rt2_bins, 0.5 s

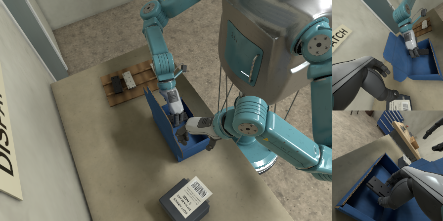R 452 37 65, 13 -6 -99, 12 99 -5, 33, tips 16 22 125, 20 70 125, 4 70 124. L 474 246 227, 13 3 -99, -65 76 -6, 53, tips 15 -13 124, 21 -80 126, 4 -81 125. Base. Camera 654 541 902, -19 -54 -82, -89 45 -9

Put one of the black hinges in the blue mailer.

0 128 128 97 128 128 128 207 127 121 130 128 131 129 128 130 129 128 128 128 128 128 128 115 128 128 128 128 128 128 128 128 128 128 128 128
